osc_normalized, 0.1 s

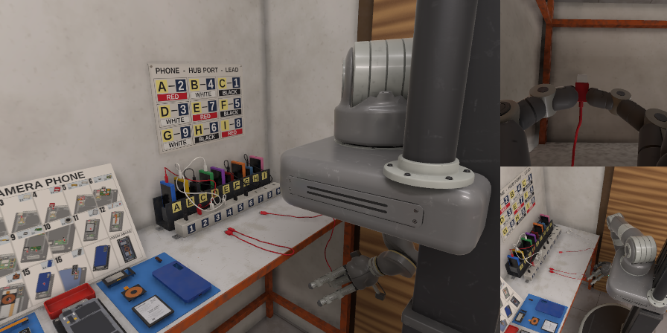R 313 -333 570, 79 0 -61, 3 100 3, 8, tips 0 -18 159, 30 120 161, 0 13 161, -30 126 155. Base. Camera -153 535 1267, 68 -68 -27, -72 -70 -4

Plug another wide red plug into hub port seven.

[0.001, -0.029, -0.006, 0.000, 0.000, 0.000, 1.00, 0.000, 0.000, 0.000, 0.000, 0.000, 0.000, 0.000, 0.000, 0.000, 0.000, 0.000, 0.000, 0.000, 0.000, 0.000]
